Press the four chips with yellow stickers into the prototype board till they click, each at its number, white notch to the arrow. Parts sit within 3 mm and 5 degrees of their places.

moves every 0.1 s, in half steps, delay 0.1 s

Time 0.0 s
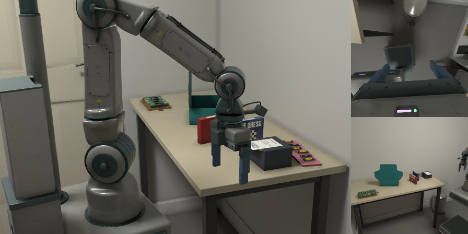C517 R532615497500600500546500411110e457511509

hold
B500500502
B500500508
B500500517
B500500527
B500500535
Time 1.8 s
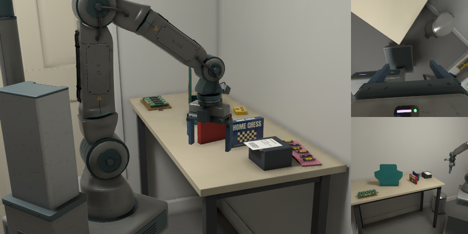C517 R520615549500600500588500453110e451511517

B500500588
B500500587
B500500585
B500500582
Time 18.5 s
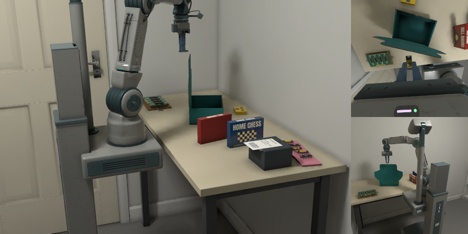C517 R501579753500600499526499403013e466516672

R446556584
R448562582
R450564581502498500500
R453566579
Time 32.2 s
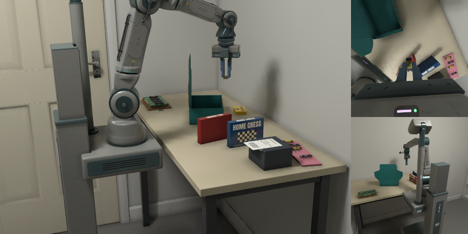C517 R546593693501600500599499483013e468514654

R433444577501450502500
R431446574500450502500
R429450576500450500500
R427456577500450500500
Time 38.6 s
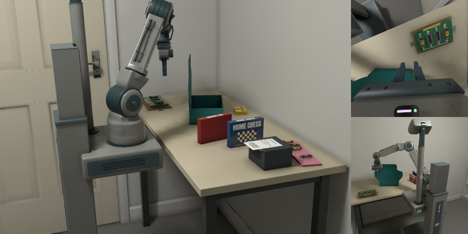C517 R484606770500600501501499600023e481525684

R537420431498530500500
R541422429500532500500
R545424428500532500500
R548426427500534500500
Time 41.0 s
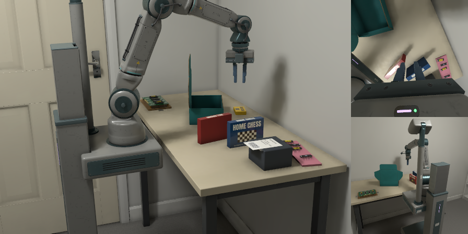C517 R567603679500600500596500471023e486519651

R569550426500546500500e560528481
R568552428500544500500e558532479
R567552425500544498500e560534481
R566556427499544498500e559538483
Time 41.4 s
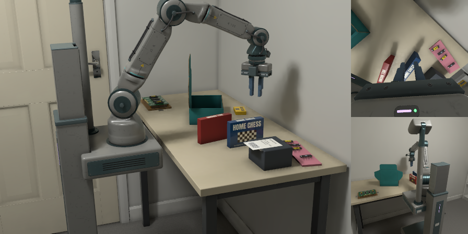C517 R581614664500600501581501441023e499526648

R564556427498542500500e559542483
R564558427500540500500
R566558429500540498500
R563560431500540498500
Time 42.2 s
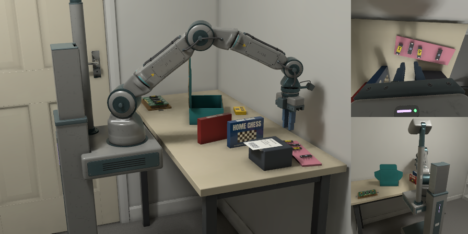C517 R606640635500600501536501407023e524549639

R530560468498518500500
R516546483500510500500
R503526495
hold
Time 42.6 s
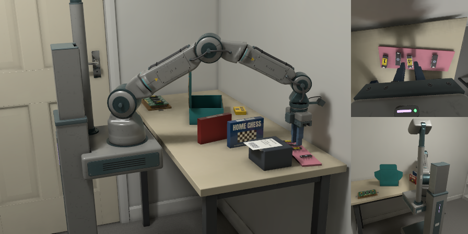C517 R610650630500600500527500404023e529557638

hold
R502498500
hold
R500500500
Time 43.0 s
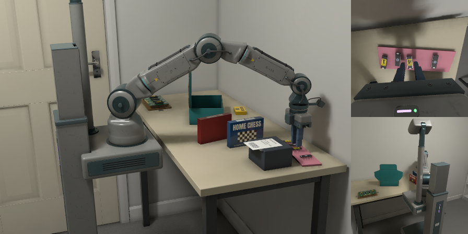C517 R610650631500600500528500404023e529557638

R500506500
R500514500500502500500
R500518500
R500516500
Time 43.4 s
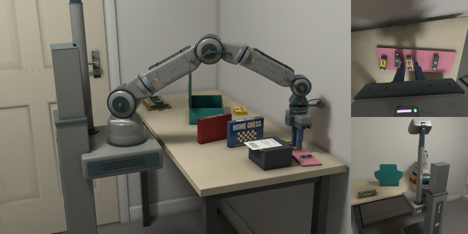C517 R610653631500600500527500404023e530558638

R500510500
R500506500
R500502500500500500477
hold
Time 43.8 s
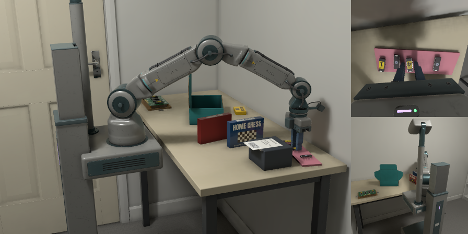C517 R610654631500600500527500404015e530559638

hold
hold
R500492500
R498478501500498500500
R489454514500494500500
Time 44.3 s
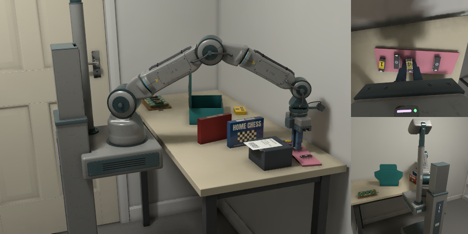C517 R610652631500600500527500404015e530558638

R477432529500486500500
R466418550500478500500
R455418561500470500500
R449426570500466500500
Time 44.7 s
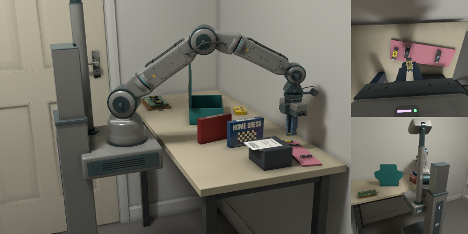C517 R604637640500600500541500409015e521546641

R444432575500464500500
R443436579500464502500
R440440581500462502500
R440444582500460502500
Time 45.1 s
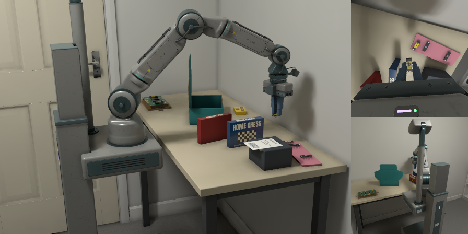C517 R592623656500600500563500423015e509534647

R440444582500460500500
R440444581500462500500
R436444580500462502500
R434446579500460502500
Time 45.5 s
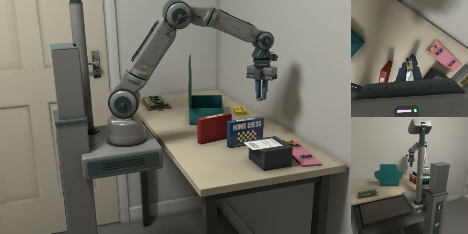C517 R579612673500600500582500443015e498525651

R434448579500458500500
R431448576500458500500
R427450575500458502500
R424452573501458502500
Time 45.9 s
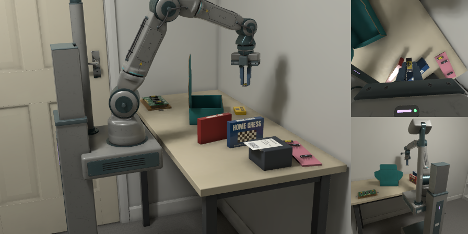C517 R565601689500600499596500471015e487520654

R424454571502456500500
R422454570500454500500
R422452572500454500500
R424452573500452502500
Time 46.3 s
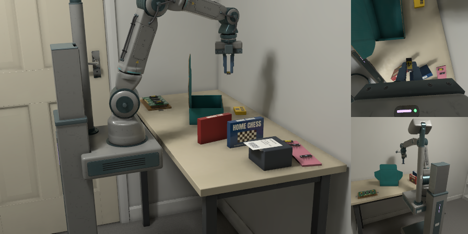C517 R549591704501600500600499503015e476516656

R427450573500450502500
R429452576500450502500
R427452575500450500500
R423458575500450500500
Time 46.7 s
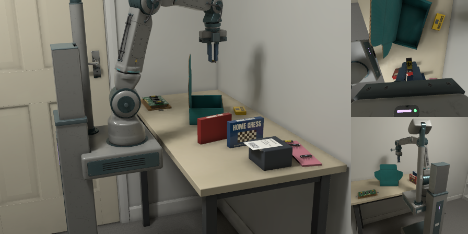C517 R534581719500600500592500538015e470514658

R423462576500450500500
R421470576500448500500
R419478576501448502500
R417492575501450502500
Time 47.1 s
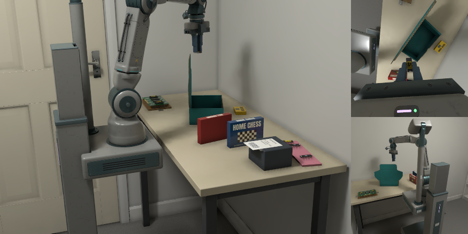C517 R517575735500600500572500569015e468514661

R418508578500452500500
R424528579500456500500
R430544580500458500500
R439558576500460500500
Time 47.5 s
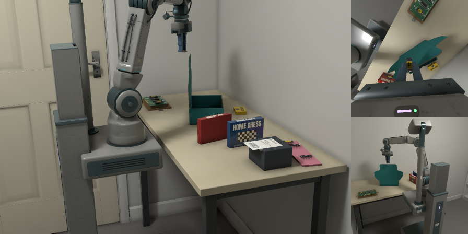C517 R501579751500600499546500589015e472516668

R445568576502462500500
R450574573502466500500
R453578571500468500500
R455580570500468500500
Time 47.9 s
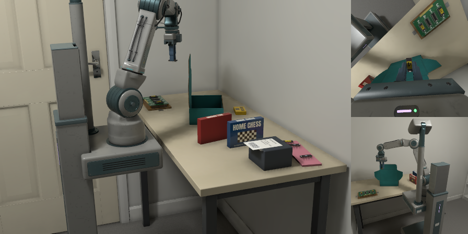C517 R490594766500600499522501597015e479522680

R459582571502468500500
R461582569502470500500
R462584567500472500500
R462588565500472500500
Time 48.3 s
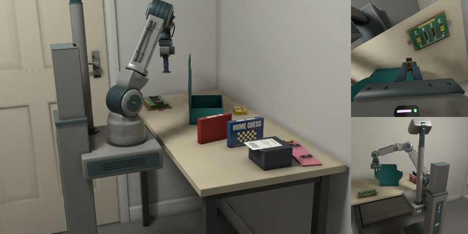C517 R482612781500600499501501600015e484532695

R463588563502472500500
R465590562502472500500
R466592560502474500500
R469590554500476500500
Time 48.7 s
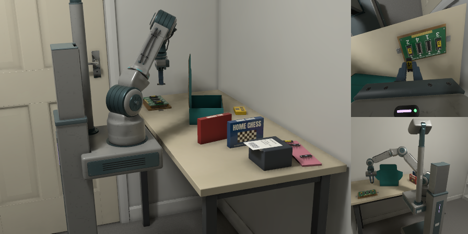C517 R474631793500600499481500598015e485545710

R475584544502480499500
R483570529502488499500
R491548514502494500500e505532524
R496526507e507520512
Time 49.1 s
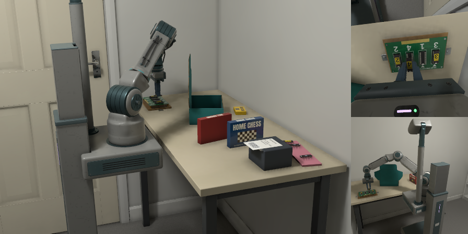C517 R470646800500600500471500596015e485555719

hold
R500502500500500500500
hold
hold
R499504498
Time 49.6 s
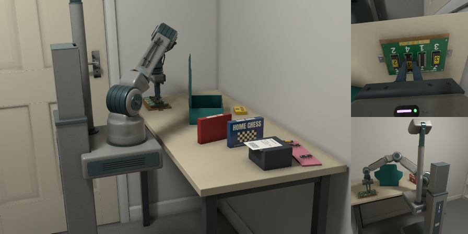C517 R470647801500600500470500596015e486556719

R497508495
R495510495
R495510497
R496514499
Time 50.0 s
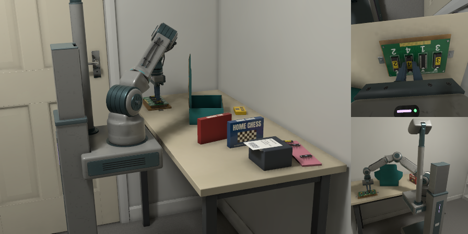C517 R469649800500600500471500596015e486556719

R500516500
R500518500
R500522500
hold
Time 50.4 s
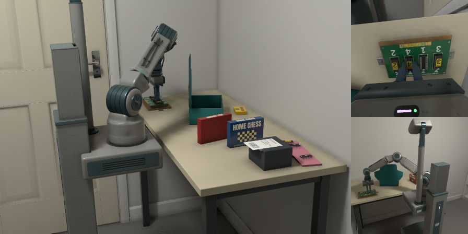C517 R469650800500600500471500596015e486557720

R500514500
R500502500
R500494500
R500492500
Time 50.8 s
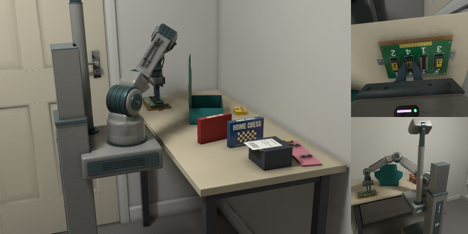C517 R469650800500600500471500596015e486557720

hold
hold
R500492500500500500510
R500492500500500500508
R500492498
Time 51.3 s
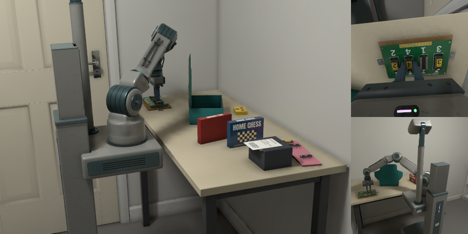C517 R469649800500600500470500596025e485556720

hold
R500494498500502500500
R501480494
R508456485500508500500
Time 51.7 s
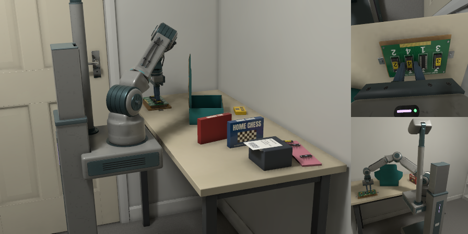C517 R469647800500600500471500596023e485555719

R517430471500516500500
R526412459500524500500
R530406450500530500500
R534406444500532500500
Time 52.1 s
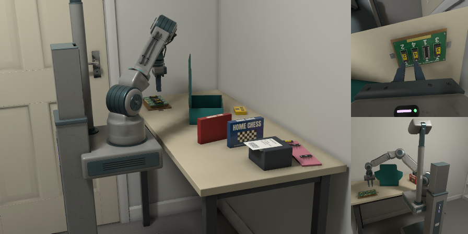C517 R474631792500600501487500599023e486543709

R534408440500534500500
R537408439498534501500
R537410439498536501500
R537412439500536500500
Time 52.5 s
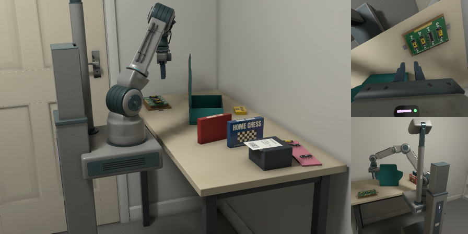C517 R481612780500600500511500599023e483531694

R538412435500538500500
R540414435500538500500
R544416434498538500500
R546420433498540500500
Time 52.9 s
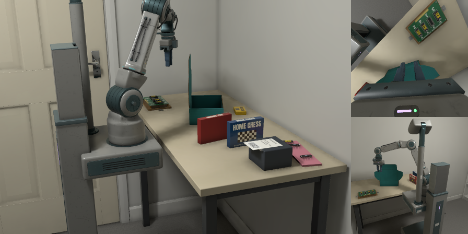C517 R490594766500600501538499593023e478522679

R549422431500542500500
R555428431500544500500
R559434430500544502500
R568448428500548502500
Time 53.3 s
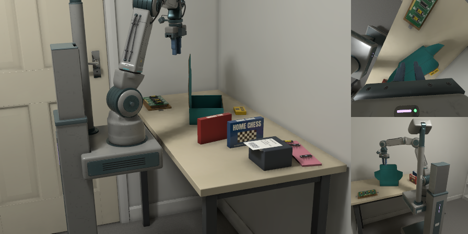C517 R501578752500600501564500577023e471516668

R577466425498550500500
R583486425498552500500
R587504428500552500500
R586520430500552500500
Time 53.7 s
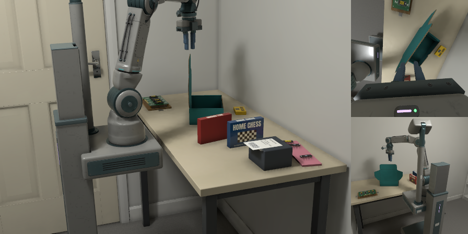C517 R518575737500600500588500548023e469515663

R584530429500552500500
R580542430498552500500
R577550432498552500500
R575554435500550500500
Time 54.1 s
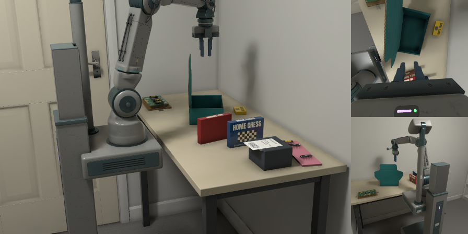C517 R534583722500600500599500513023e472515660

R575556435500550498500
R575558433500550498500
R573556433500550500500
R573556433500552500500
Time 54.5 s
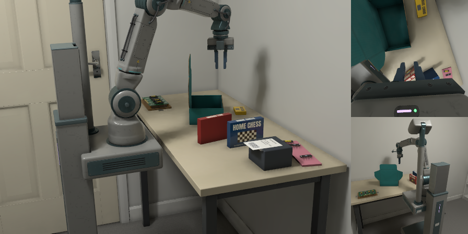C517 R550594709500600500597500477023e479517659

R573554433500552500500
R572554430500552498500
R572554430500550498500
R570554428500550500500
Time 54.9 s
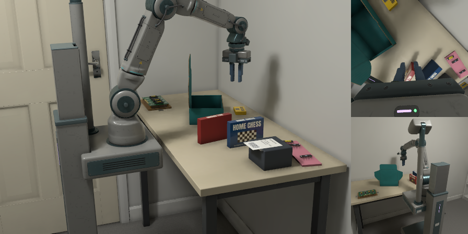C517 R565606694500600500582500443023e489521657

R570554428500550500500
R570554428500550500500
R568554428498548500500
R569554426499548498500
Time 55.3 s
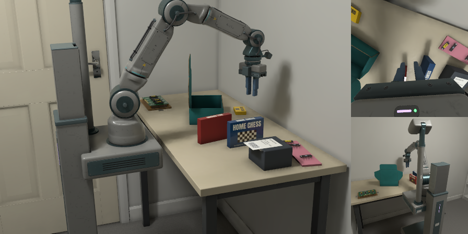C517 R579617680499600500557500417023e500527656

R569554426500548498500
R568556428500548498500e560546479
R568560430500548500500
R566564429500546500500
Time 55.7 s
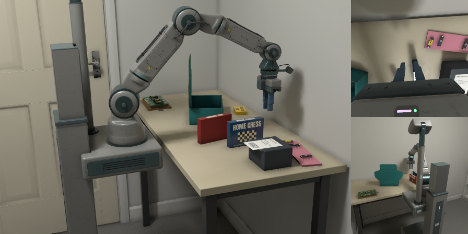C517 R593629664500600500525500403023e513537652

R563566433500544498500
R555570441500538498500
R544570451500532500500
R530562466500522500500
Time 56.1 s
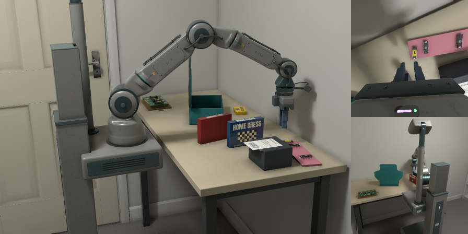C517 R605644652499600500497500400023e524549649

R516546483
R506524493499504498500
R500510498
hold
